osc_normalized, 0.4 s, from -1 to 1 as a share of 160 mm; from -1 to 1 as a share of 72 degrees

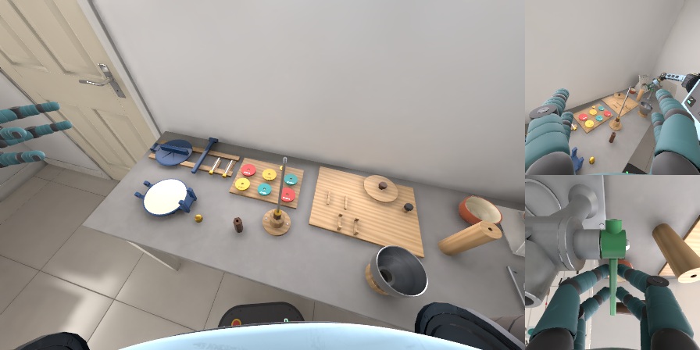R 215 -755 970, 42 -16 -89, 34 94 -1, 3, tips 18 -8 131, 19 11 131, -19 10 131, -19 -9 131. L 412 346 1231, 34 -94 -7, -90 -34 26, 112, tips 19 66 131, 19 -66 131, -19 -66 131, -19 66 131. Base. Camera 126 -6 1446, 61 -4 -79, -7 -100 0

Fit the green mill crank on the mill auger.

[0.019, -0.004, -0.062, 0.057, 0.147, 0.000, 1.00, -0.001, -0.007, 0.006, 0.006, 0.000, 0.000, 0.006, -0.006, -0.006, 0.003, -0.004, 0.009, 0.002, -0.002, 0.000, 0.000, 0.000, 0.000, -1.00, 0.000, 0.000, 0.000, 0.000, 0.000, 0.000, 0.000, 0.000, 0.000, 0.000, 0.000, 0.000, 0.000, 0.000, 0.000]
